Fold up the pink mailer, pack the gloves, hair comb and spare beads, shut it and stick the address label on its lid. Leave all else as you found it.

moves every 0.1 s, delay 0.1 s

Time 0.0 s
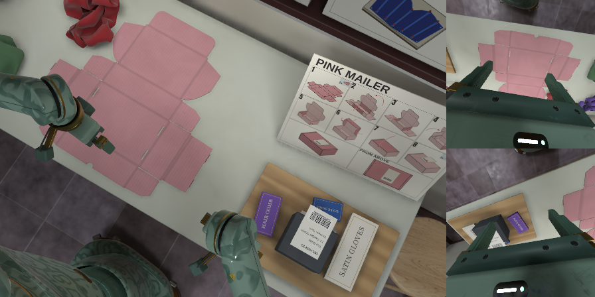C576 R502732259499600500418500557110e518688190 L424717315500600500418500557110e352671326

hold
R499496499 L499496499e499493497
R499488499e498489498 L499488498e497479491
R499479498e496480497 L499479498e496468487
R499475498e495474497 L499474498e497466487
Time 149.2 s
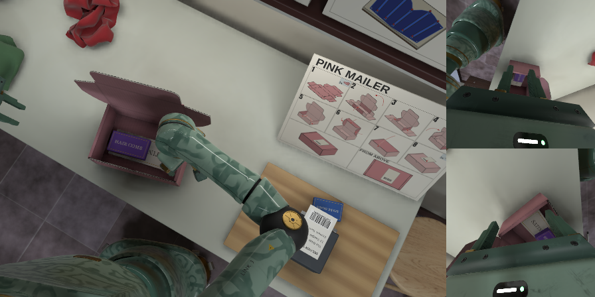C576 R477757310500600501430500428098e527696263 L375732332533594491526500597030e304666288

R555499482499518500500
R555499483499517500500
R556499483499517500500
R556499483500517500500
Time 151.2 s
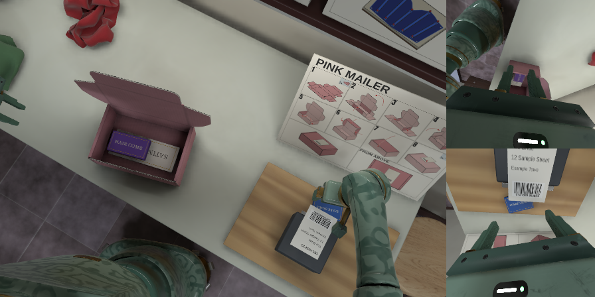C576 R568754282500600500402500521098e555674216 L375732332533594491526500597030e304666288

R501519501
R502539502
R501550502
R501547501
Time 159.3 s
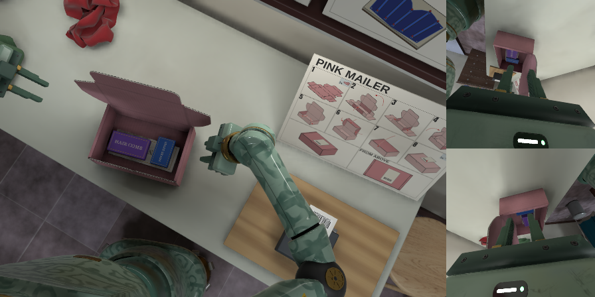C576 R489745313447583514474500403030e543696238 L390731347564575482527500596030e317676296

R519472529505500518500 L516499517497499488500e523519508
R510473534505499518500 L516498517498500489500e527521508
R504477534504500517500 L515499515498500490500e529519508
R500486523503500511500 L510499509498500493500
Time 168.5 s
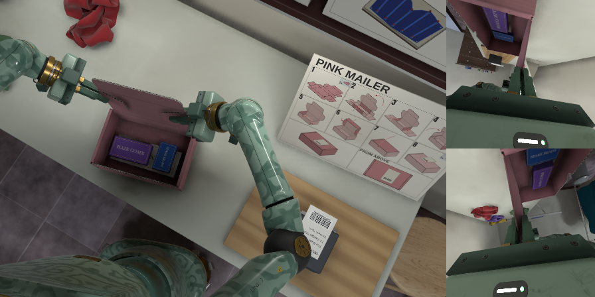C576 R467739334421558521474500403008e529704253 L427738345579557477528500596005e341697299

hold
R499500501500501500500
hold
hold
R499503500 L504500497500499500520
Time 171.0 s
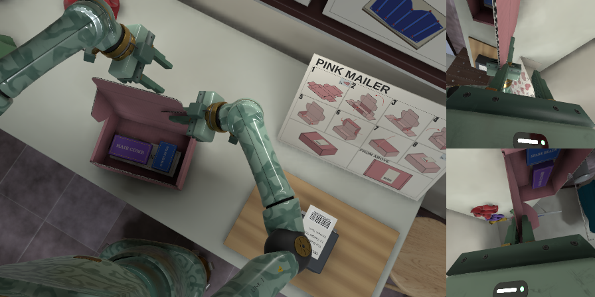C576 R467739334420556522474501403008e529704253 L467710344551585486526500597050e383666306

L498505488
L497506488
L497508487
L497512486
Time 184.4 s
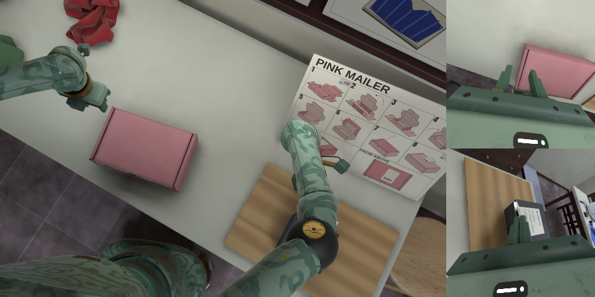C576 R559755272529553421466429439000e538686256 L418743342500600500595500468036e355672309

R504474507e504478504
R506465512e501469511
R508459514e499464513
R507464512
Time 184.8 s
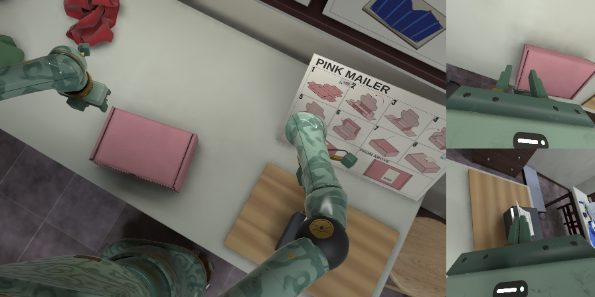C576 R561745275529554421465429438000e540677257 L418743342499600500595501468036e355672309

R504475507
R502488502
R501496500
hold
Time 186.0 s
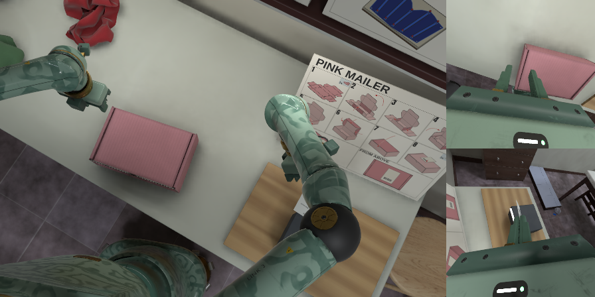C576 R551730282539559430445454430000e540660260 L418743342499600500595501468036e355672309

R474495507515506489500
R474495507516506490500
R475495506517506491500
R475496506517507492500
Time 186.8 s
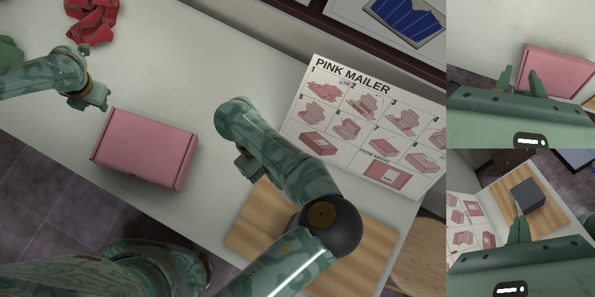C576 R530727288547574453425505434000e537649262 L418743342499600500595501468036e355672309

R476498506517509499500e502498497
R477499506517510500500e501497498
R477499506518510501500
R477499506517510502500
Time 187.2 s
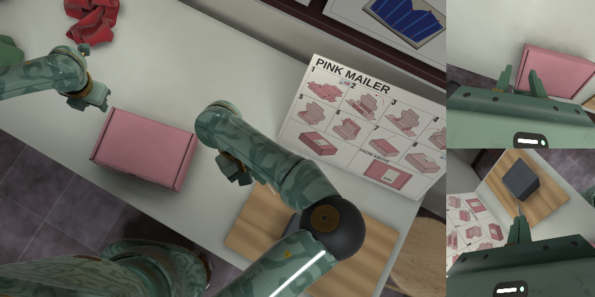C576 R520726291545583467418523448000e538647261 L418743342499600500595501468036e355672309

R477499506517510503500
R478500506517511503500
R479500506516511504500
R479500506515511506500
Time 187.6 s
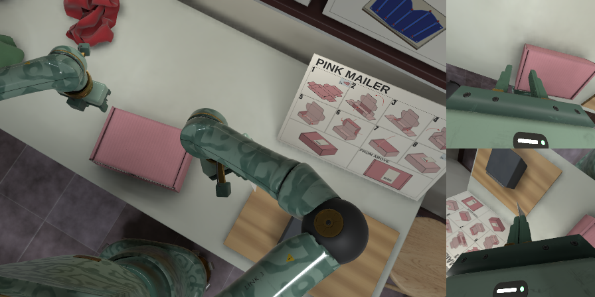C576 R511726294539591483411532468000e538646260 L418743342499600500595501468036e355672309

R479501505515512507500
R479501505515512507500
R479501506515512508500
R479502506514512509500
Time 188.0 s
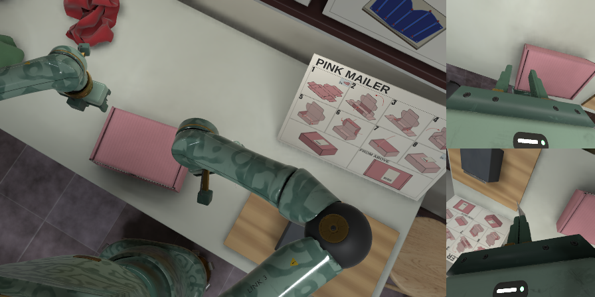C576 R502727297529596498405529490000e539646258 L418743342499600500595501468036e355672309

R479502505513512509500
R480502505512512510500
R480502505512512511500
R480502505512512511500
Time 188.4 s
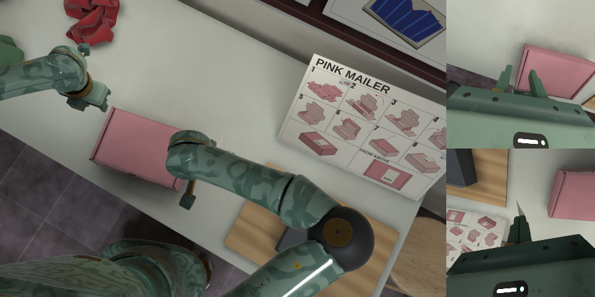C576 R493728300518598512402516512000e541648257 L418743342499600500595501468036e355672309

R481502505512512511500
R481503505511512512500
R481503505511512513500
R480503505510512513500
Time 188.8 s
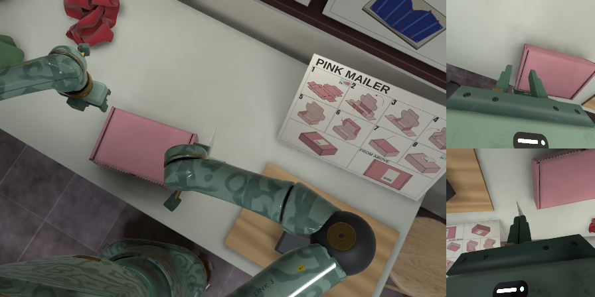C576 R485729302506596526405497531000e542652256 L418743342500600500595500468036e355672309

R481503505510511513500
R481504505509511514500
R481504505509511514500
R481504505508511515500
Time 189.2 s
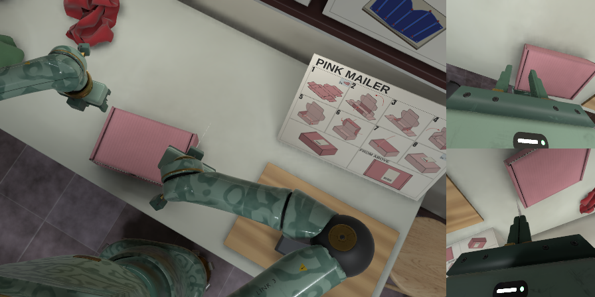C576 R478730305494592539414475545000e543657255 L418743342500600500595500468036e355672309

R481504505508511515500
R481504505508511515500
R481505505508511516500
R481505505507511516500
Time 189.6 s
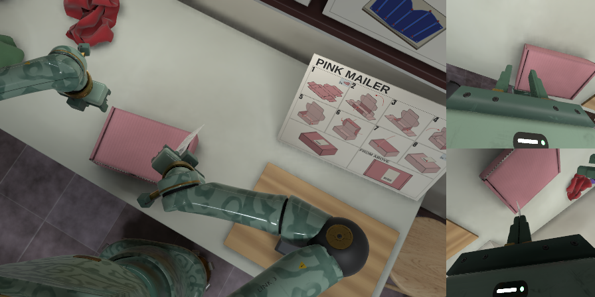C576 R470732307483584551430453554000e544665255 L418743342499600500595501468036e355672309

R481505504507510516500
R480505504507509517500e497535493
R480505505507509517500e497543488
R481506505506509517500e494547485
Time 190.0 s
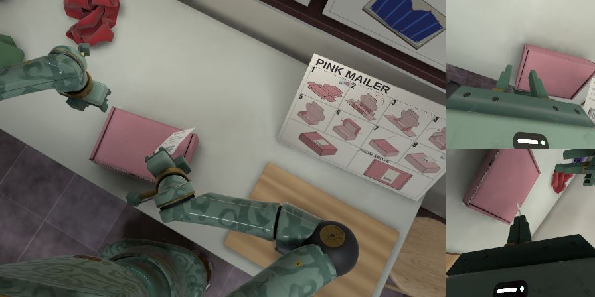C576 R462734309473573562452434557000e543676253 L418743342500600500595500468036e355672309

R481505505506509517500e491552479
R481506506507509518500e487557473
R482507506507509518500e482557469
R481507505506508518500e477554467
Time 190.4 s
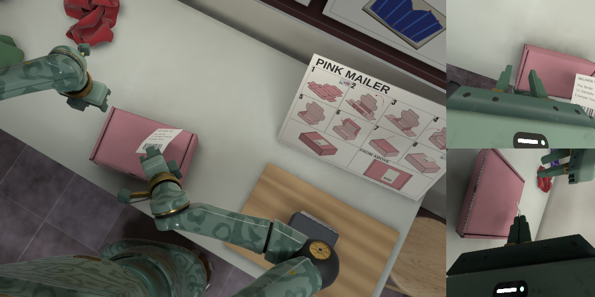C576 R454737312466560572478420556000e539697246 L418743342500600500595500468036e355672309

R481507506506508518500e473550466
R481509506506508518500e469546465
R482510505505507517500e467540466
R489507502504504511500e478525477
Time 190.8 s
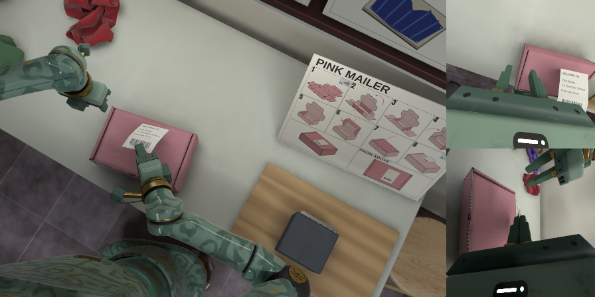C576 R446740314461545580506414550000e528718233 L418743342500600500595500468036e355672309

R496503500502502504500e491510490
Re498503497
hold
hold
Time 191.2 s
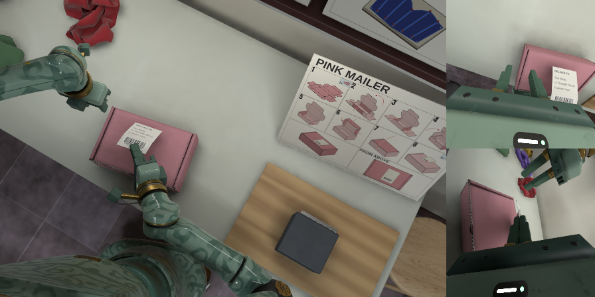C576 R443742315460538583516413547000e523724227 L418743342499600500595501468036e355672309

R501507501e496504494 L516501493
R502514501e492508488 L533503487
R502517500e489510485 L543504484
R501516498e488510485 L542504484
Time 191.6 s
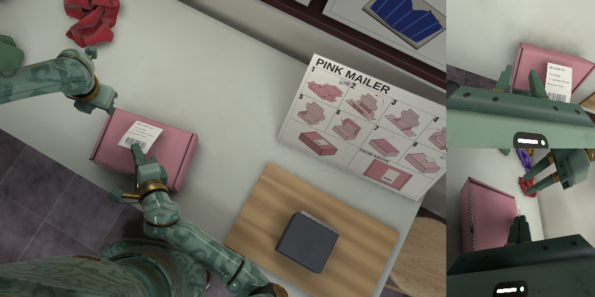C576 R443745315460538583516413547000e521726225 L424744339500600500595500468036e360672309

R498516494e487510482 L539507484
R496516491e485510479 L537512485
R497517490e485510478 L532520485
R497517490e484509479 L526525486
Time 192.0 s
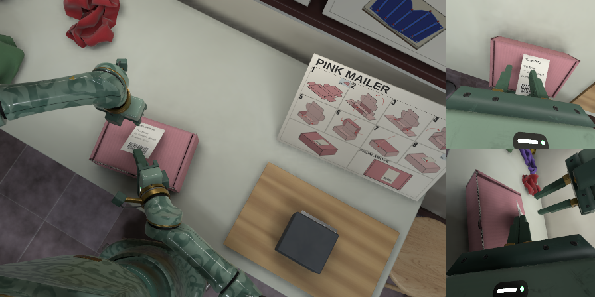C576 R443751313460538583516413547000e516730217 L441747333499600500595501468036e375675307

R498517493e485508481 L515519492
R498515496e486506485 L505507497
R499510498
hold
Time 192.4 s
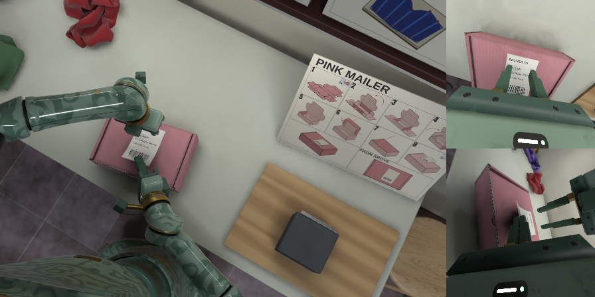C576 R442759310460538583516413547000e510733210 L448754329499600500595501468036e383680304

R500500499
hold
L501502500
L502513498
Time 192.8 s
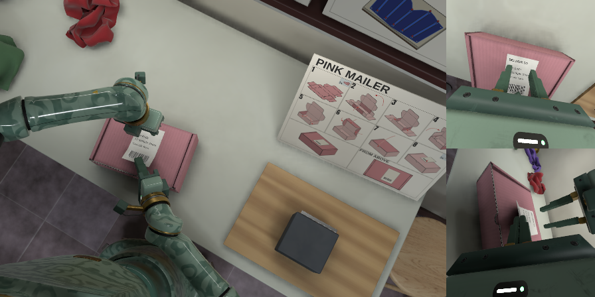C576 R442760310460538583516413547000e509733209 L448754329500600500595500468036e382680304

L503524496
L502525497
R500499499500500500514 L501518499
L500509499
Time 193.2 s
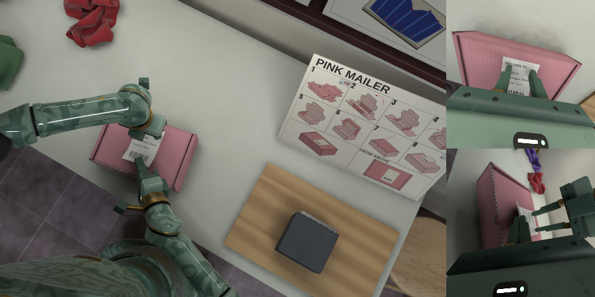C576 R442760310460538583516413547000e509733209 L449762328499600500595500468036e385685302

R500500500
hold
R499500499
R495500487e490503482
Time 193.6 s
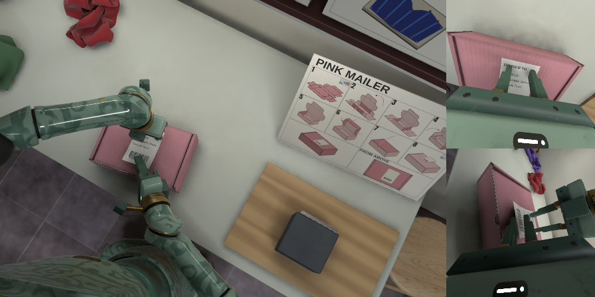C576 R442760310460538583516413547014e509733209 L449763328500600501595500468035e385685302

R494499474e484503466 L499504499
R504493470e493497462 L499498498
R516486472e510490468 L498492494
R522482474e521484473 L495492482
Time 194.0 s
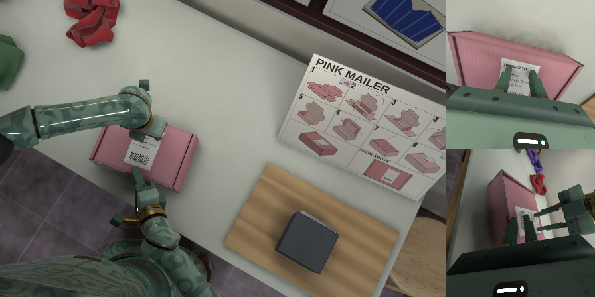C576 R441758301460538583516413548014e505734198 L449763328500600500595500468036e385685302

R524482475e524481475 L491498471
R529482479e529477479 L492507477
R536483483500501500500e535473483 L496512490
R540483487e533470483 L499510499
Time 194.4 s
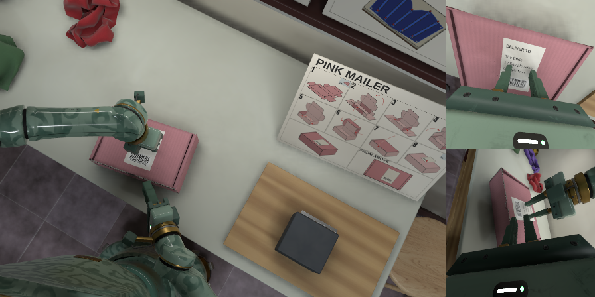C576 R451751291460538583515413548014e516726188 L446762320500600501595500468036e379684304

R538484489e527470483 L500504500
R525489494 L499497499
L498491495
L494491482
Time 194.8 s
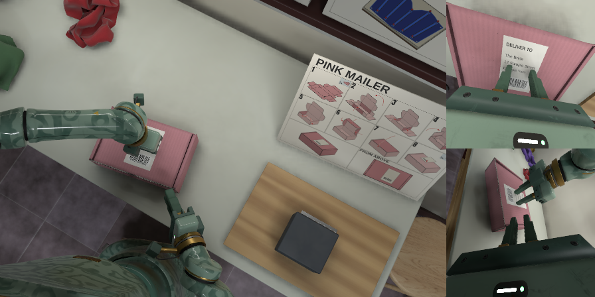C576 R465745286460539583516414548014e527714182 L446763319500600500595500468036e378684304

L490498471e488493505
L492508477
L497513491
L500511499
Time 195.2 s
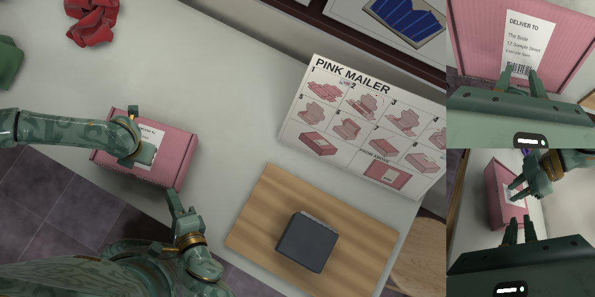C576 R465744286460538583516413547014e527714182 L443762311500600500595500468036e375682306

R500500500
hold
hold
hold
hold
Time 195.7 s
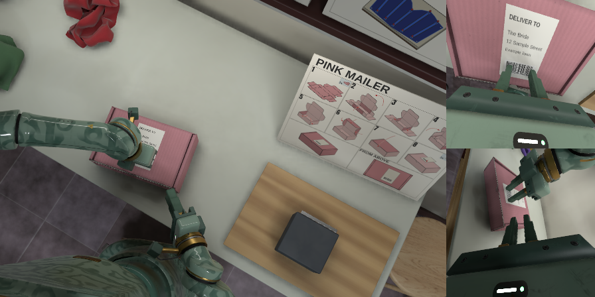C576 R465744286460538583516413547014e527714182 L443764310501600500595499468035e374683305

R501500501
R502501501
hold
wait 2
R500480500500500500540 L500496500500500501535
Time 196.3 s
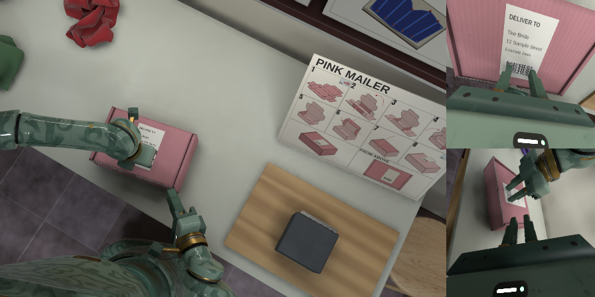C576 R465745286460538583516413547014e527714182 L443764310501600500595500468035e374683305

R501465501501500500540 L498485500
R501473501501500500531 L490469503
L479459506
R499498500 L473455507
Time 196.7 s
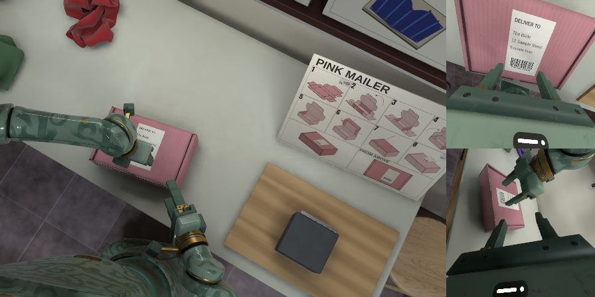C576 R466735287460538583516413547060e530712183 L440755311500600500595500468070e372679307

L470457508
L464466508
L457476508
L451482507
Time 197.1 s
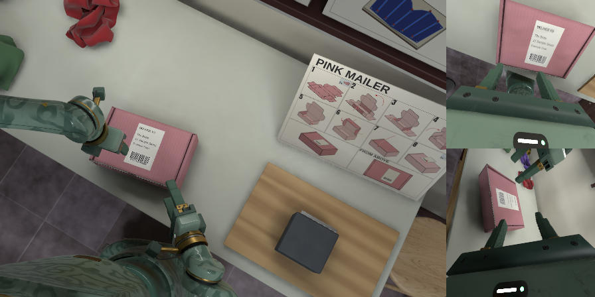C576 R466735287460538584516413547060e530712183 L427740314500600500595500468070e358668310

L449484507
L449485508
L453486507
L470491504
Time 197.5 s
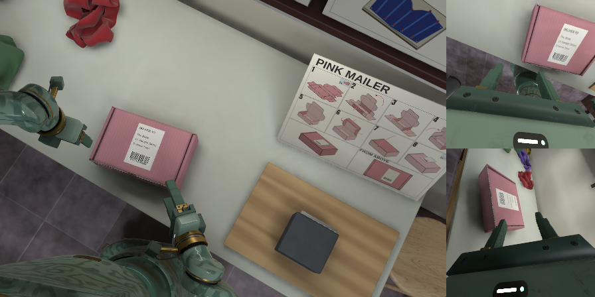C576 R466735287460538584516413547060e530712183 L406733318500600500595500468070e338663307

L488496501
hold
L500500500
L500500500500500500500e500497500
